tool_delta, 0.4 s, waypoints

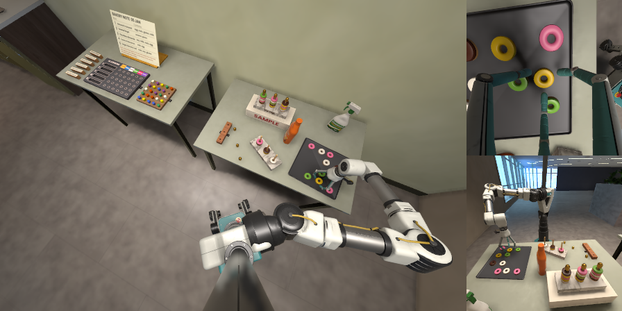R 563 1009 221, 0 100 0, -93 0 -37, 58, tips 0 -36 199, 31 18 200, -30 17 199. Base. Camera 1040, -1 93 37, 100 1 0

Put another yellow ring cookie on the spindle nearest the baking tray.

R500500513500500500486t500507500i492496500m506497500 B500500500
